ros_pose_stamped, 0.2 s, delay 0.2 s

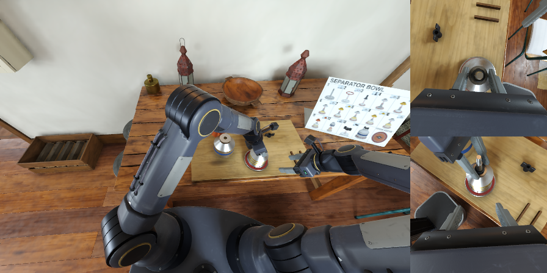R 381 -296 162, 32 40 -86, 78 -62 0, 72. L 463 -211 120, 13 -48 -87, -97 -25 0, 41. Base. Camera 46 7 755, 59 7 -81, 12 -99 0
right_pose: {position: {x: 0.3806, y: -0.2964, z: 0.1624}, orientation: {x: -0.868, y: -0.417, z: -0.242, w: 0.116}}
right_gripper: {position: 0.0716}
left_pose: {position: {x: 0.4626, y: -0.2107, z: 0.1203}, orientation: {x: 0.764, y: -0.591, z: 0.206, w: 0.157}}
left_gripper: {position: 0.0413}
base: {forward: 0.0000, left: 0.0000, turn_left: 0.000}

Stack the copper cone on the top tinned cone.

right_pose: {position: {x: 0.3805, y: -0.2964, z: 0.1624}, orientation: {x: -0.868, y: -0.417, z: -0.242, w: 0.116}}
left_pose: {position: {x: 0.4626, y: -0.2071, z: 0.1252}, orientation: {x: 0.766, y: -0.589, z: 0.206, w: 0.156}}
left_gripper: {position: 0.0576}
base: {forward: 0.0001, left: -0.0001, turn_left: 0.000}
